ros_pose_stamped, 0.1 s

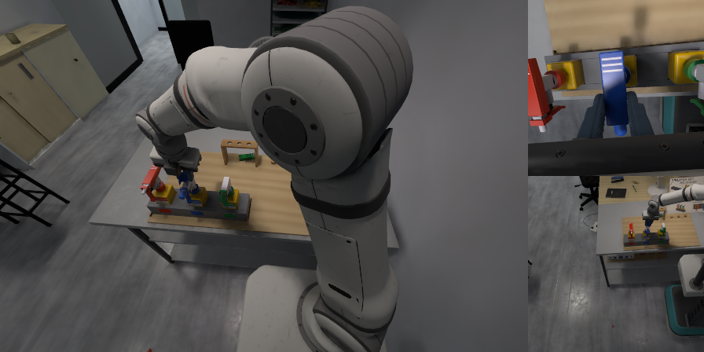R 355 433 1011, 14 12 -98, 2 -99 -12, 24. Base. Camera -1 158 1489, 62 7 -78, 11 -99 0
pose: {position: {x: 0.3550, y: 0.4325, z: 1.0106}, orientation: {x: -0.996, y: -0.006, z: -0.071, w: 0.062}}
gripper: {position: 0.0237}
base: {forward: 0.0000, left: 0.0000, turn_left: 0.000}

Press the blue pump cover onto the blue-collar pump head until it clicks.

pose: {position: {x: 0.3555, y: 0.4331, z: 1.0105}, orientation: {x: -0.996, y: -0.006, z: -0.071, w: 0.062}}
gripper: {position: 0.0000}
base: {forward: -0.0001, left: 0.0000, turn_left: 0.000}
